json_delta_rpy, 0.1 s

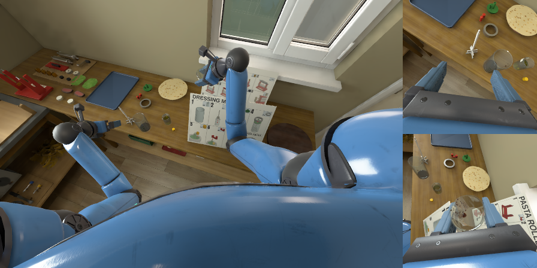R 607 -124 340, 58 42 -70, 78 -51 35, 52. L 549 362 195, 64 -8 -77, -12 -99 0, 94. Base. Camera 93 -13 782, 45 -10 -89, -22 -98 0

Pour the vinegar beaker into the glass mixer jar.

{"right": {"position": {"x": -2.6, "y": -17.6, "z": -0.5}, "rotation": {"roll": 0.5, "pitch": 0.0, "yaw": -2.1}, "grip": 0.44}}
